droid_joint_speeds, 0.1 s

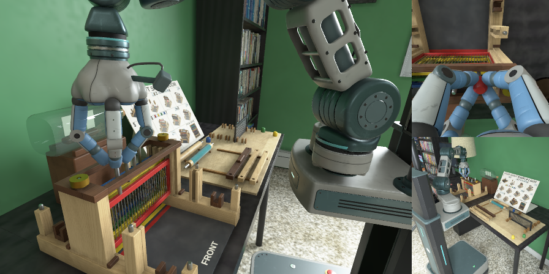R joints -76 53 28 76 -5 73 -8, 510 354 219, 3 4 -100, 81 59 5, 14, tips 0 -17 156, 16 0 156, 0 17 156, -17 0 156. Torso joints 508. Base. Camera 268 679 388, 23 -92 -33, -97 -25 2

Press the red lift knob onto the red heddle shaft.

[-0.02, 0.03, -0.02, 0.05, 0.00, -0.03, -0.02, 1.00, 0.000, 0.000, 0.000, 0.000, 0.000, 0.000, 0.000, 0.000, 0.000, 0.000, 0.000, 0.000, 0.000, 0.000, 0.000, 0.00]
